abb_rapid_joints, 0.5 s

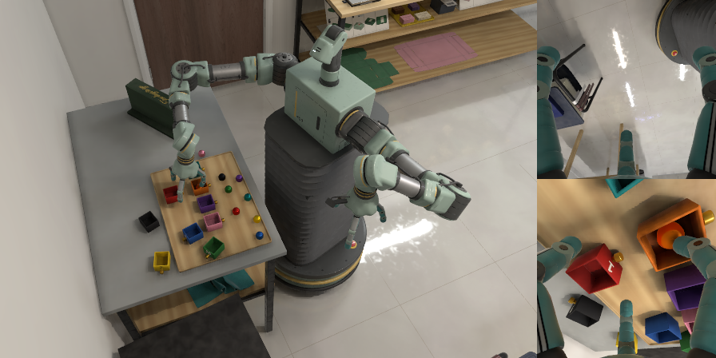R joints 93 34 -103 98 -125 92 116, 543 -173 52, 14 -4 -99, -21 98 -7, 107, tips 0 -61 147, 54 32 147, -53 30 147. L joints 149 79 -112 117 -133 160 -118, 300 428 309, 0 0 -100, 0 -100 0, 142, tips 0 82 147, 71 -41 147, -71 -41 147. Torso joints 286. Base. Camera 974 855 1467, -39 -48 -79, -78 62 1
T_ROB_R: MoveAbsJ [93.3,33.8,-102.9,97.9,-124.8,92.3,115.7], vmax, fine, tool0;
T_ROB_R: g_MoveTo 106.6;
T_ROB_R: Set_thumb [0.0,-60.8,146.9];
T_ROB_R: Set_index [53.7,31.5,146.5];
T_ROB_R: Set_middle [-52.8,30.2,147.0];
T_ROB_L: MoveAbsJ [149.0,79.0,-111.6,116.7,-132.7,159.7,-117.9], vmax, fine, tool0;
T_ROB_L: g_MoveTo 142.1;
T_ROB_L: Set_thumb [0.0,82.0,146.6];
T_ROB_L: Set_index [71.1,-41.0,146.5];
T_ROB_L: Set_middle [-71.1,-41.0,146.5];
Set_torso [285.8];
Set_base [0.0,0.0,0.0];

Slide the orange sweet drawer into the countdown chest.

T_ROB_R: MoveAbsJ [96.2,34.1,-103.8,100.6,-122.6,93.3,116.8], vmax, fine, tool0;
T_ROB_R: g_MoveTo 106.3;
T_ROB_R: Set_thumb [0.0,-60.6,146.9];
T_ROB_R: Set_index [52.6,30.1,146.7];
T_ROB_R: Set_middle [-52.6,30.0,147.0];
T_ROB_L: MoveAbsJ [149.0,79.0,-111.6,116.7,-132.7,159.7,-118.0], vmax, fine, tool0;
Set_base [0.0,-0.1,0.0];
